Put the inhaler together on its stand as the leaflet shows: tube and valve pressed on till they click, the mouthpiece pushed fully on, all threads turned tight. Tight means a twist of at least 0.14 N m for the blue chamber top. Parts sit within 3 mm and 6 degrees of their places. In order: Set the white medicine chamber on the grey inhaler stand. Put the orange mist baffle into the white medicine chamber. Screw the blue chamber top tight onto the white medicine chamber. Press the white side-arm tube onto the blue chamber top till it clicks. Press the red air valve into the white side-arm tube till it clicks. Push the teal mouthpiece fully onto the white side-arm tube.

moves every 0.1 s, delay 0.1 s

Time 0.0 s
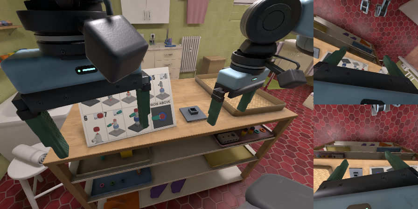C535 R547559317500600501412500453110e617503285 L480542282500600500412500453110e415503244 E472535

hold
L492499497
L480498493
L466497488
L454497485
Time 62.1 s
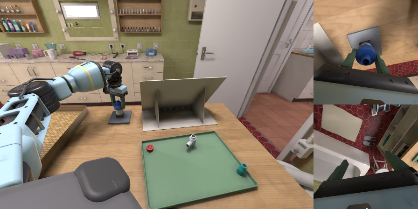C532 R599561203501600500433500574110e585504127 L445601401500600500409500541053e404552335 E548532

hold
hold
L500500500500498500500
L500501500500481500500
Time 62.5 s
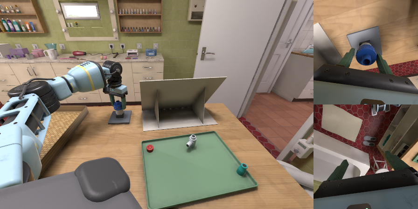C532 R599561203501600500433500574110e585504127 L445601401500600500409500541064e404552335 E548532

L501501500500461500500
L501501500500450500500
L500500501501447500500
L500500501501445500500
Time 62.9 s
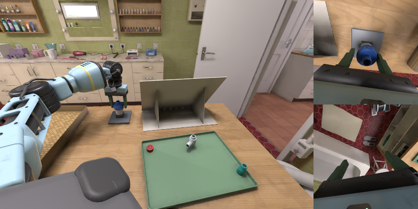C532 R599561203501600500433500574110e585504127 L445601401500600500400500494064e404552336 E548532

L500500500501445500500
L500500500500445500500
L500500500500445500500
L500501500501446500500
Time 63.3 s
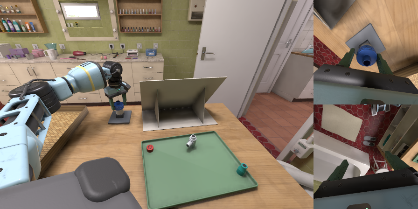C532 R599561203501600500433500574110e585504127 L445601401500600500437500422064e404553336 E548532

L500500500501446500500
L500500500500445500500
L500500500500445500500
L500500500501446501500e499497500
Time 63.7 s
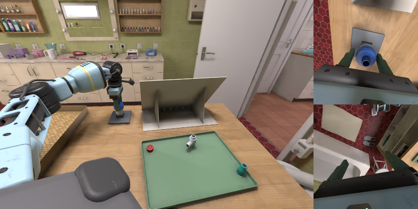C532 R599561203501600500433500574110e585504127 L445602401501600500514500401064e404553336 E548532

L499500500501446501500
L500500500501445500500
L500500500501445500500
L500500500501445500500
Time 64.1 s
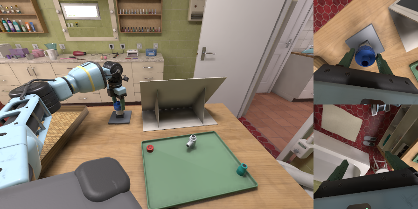C532 R599562203501600500433500574110e585504127 L445602401500600500582500443064e404553336 E548532

L500500500500445500500
L500500500500446500500
L500500500501446500500
L500500500501445500500
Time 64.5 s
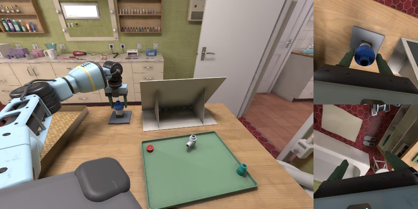C532 R599562203501600500433500574110e585504127 L445602401500600500598500521064e404553336 E548532

L500500500501445500500
L500500500500445500500
L500500500500446500500e500498501
L500500500500446500500
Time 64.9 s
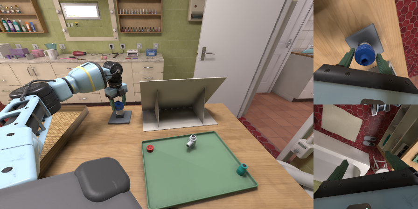C532 R599562203501600500433500574110e585504127 L445602401500600500550500586064e404553336 E548532

L500500500501446500500
L500500499500445500500
L500500500500446500500
L500500500500462500500
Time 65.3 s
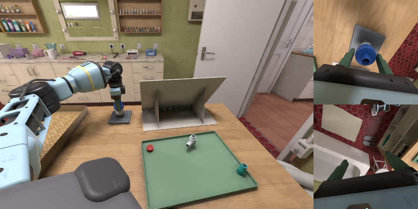C532 R599561203501600500433500574110e585504127 L445601401500600500461500592064e404553336 E548532

L500500500500484500500
hold
L500500500500500500460
L500500500500500500460
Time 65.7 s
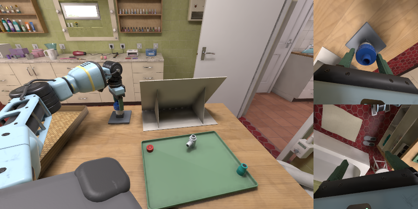C532 R599561203501600500433500574110e585504127 L445601401500600500440500580064e404553336 E548532

L500500500500500500460
L500500500500500500490
L500500500500500500490
L500500500500500500490
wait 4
L500500500500523500500
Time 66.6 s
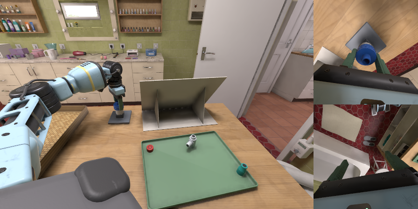C532 R599561203501600500433500574110e585504127 L445601401500600500440500580053e404553336 E548532

L500501500500546500500
L500501500499554500500
L500501500499555500500
L500501500500555500500e499497501
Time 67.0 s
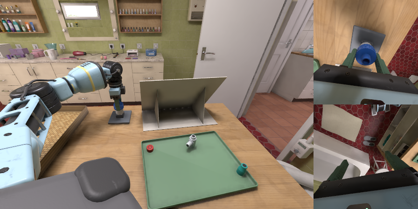C532 R599561203501600500433500574110e585504127 L445601401500600499500501600053e404553336 E548532

L500501500500555500500
L500501501500554500500
L500501501500554500500
L500501501500555500500
